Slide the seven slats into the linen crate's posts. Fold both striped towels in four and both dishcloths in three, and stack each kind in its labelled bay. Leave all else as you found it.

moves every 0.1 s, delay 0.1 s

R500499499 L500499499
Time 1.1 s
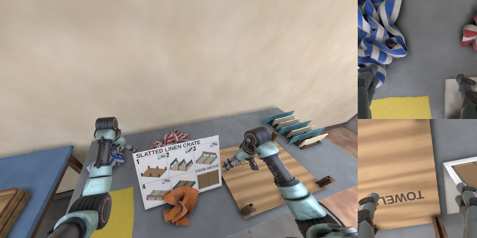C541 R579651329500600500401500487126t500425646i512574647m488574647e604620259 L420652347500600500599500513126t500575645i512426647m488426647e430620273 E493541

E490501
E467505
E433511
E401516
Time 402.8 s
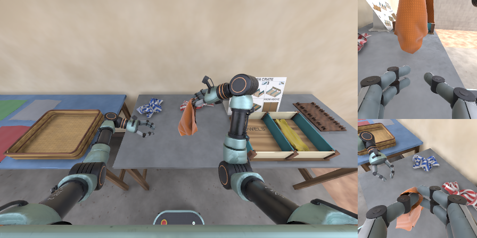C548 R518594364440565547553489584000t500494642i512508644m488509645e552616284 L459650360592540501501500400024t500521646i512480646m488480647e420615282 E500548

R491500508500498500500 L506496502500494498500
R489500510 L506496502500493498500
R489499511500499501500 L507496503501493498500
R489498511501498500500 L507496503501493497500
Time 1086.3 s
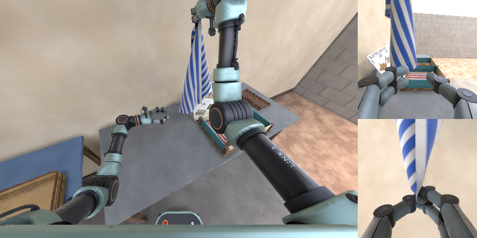C548 R520521408481534592405517474000t500502642i512502647m488498645e539567311 L481629374592509537537500407029t500524645i512477646m488477647e431624272 E500548

R500499498502496490500
R500499499504494484500
R501499499505492478500
R500499498505491475500
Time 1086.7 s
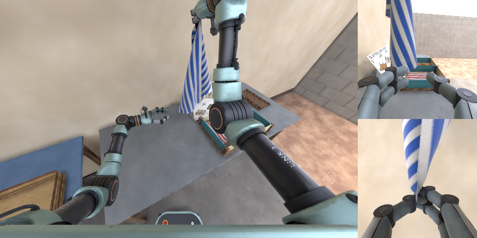C548 R520521408481534592409530470000t500502642i512502647m488498645e539567311 L481629374592509537537500407029t500524645i512477646m488477647e431624272 E500548

R500499498505491475500
R500499498505491475500
R500499498506490475500
R500499498505491476500
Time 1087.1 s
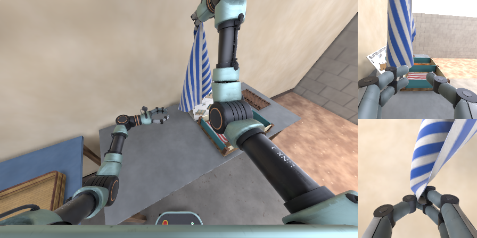C548 R520521408481535592430561463000t500502641i512502647m488497644e538567311 L481629374592509537537500407029t500524645i512477646m488477647e431624272 E500548

R501499499505491475500
R501499499505491475500
R501499498505491477500
R500499498504493481500
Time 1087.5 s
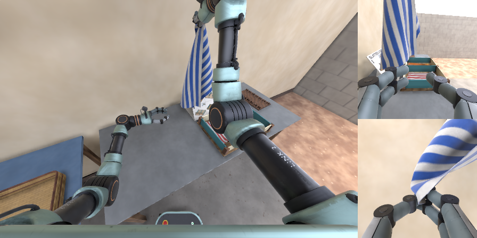C548 R520521408481535592462584461000t500502641i512503647m488496643e538566311 L481629374592509537537500407029t500524645i512477646m488477647e431624272 E500548

R500499498503495487500
R500499498502497492500
hold
hold
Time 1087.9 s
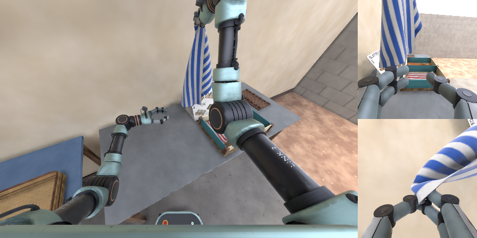C548 R520521408481534592483591462000t500503641i512503647m488495643e538567311 L481629374592509537537500407029t500524645i512477646m488477647e431624272 E500548

hold
hold
hold
hold
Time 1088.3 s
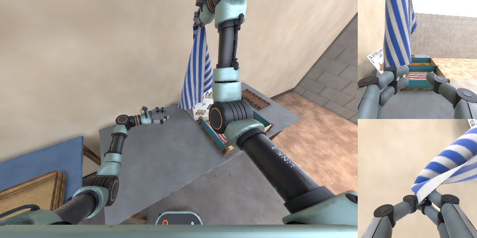C548 R520521408481534592484591463000t500503641i512503647m488495643e538567311 L481629374592509537537500407029t500524645i512477646m488477647e431624272 E500548

hold
hold
hold
hold
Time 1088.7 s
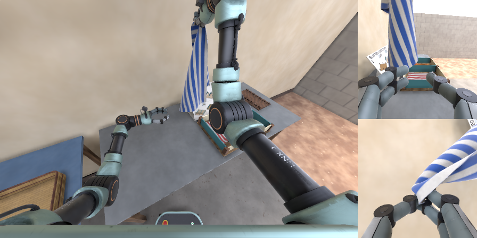C548 R520521408481534592484591462000t500503641i512503647m488495643e538567311 L481629374592509537537500407029t500524645i512477646m488477647e431624272 E500548

hold
hold
hold
hold
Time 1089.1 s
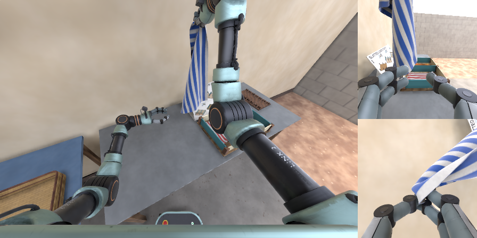C548 R520521408481534592484591462000t500503641i512503647m488495643e538567311 L481629374592509537537500407029t500524645i512477646m488477647e431624272 E500548

hold
hold
R500500499500501502500 L501499500
R500500499499502505500 L501499500500499501500
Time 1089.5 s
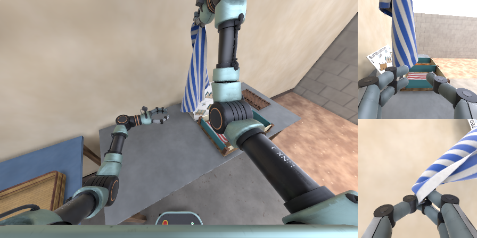C548 R520521408481534592484591462000t500503641i512503647m488495643e538567311 L481629374592509537537500407029t500524645i512477646m488477647e431624272 E500548

R500501498498503508500 L502499501499498502500
R501501498498504511500 L502498501499498503500
R501503498497505515500 L503497501499498503500
R500504499496506517500 L503498502498497504500
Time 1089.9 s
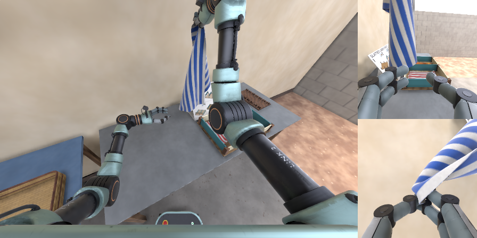C548 R520522408481535592472588461000t500503641i512503647m488495643e538567310 L482629375591512539539500408029t500524645i512477646m488477647e432624272 E500548

R500504499496506518500 L503498502498497504500
R500503498496506518500 L503498502498497504500
R501503498496507518500 L503498502498497504500
R501503498496507518500 L503498502498497504500
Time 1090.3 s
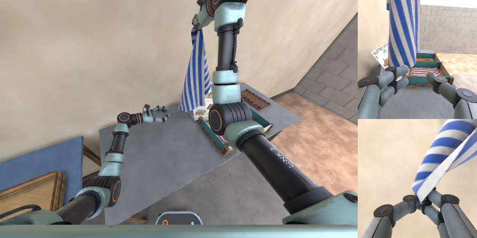C548 R520524408480535592448575460000t500502641i512503647m488496643e538569310 L483628376589518542543500410029t500524645i512477646m488477647e433624272 E500548

R500504498496506518500 L503497502498497504500
R500504499496506518500 L502497502498497504500
R501504499496506518500 L502497502498498504500
R501504498495507518500 L503498502498498504500
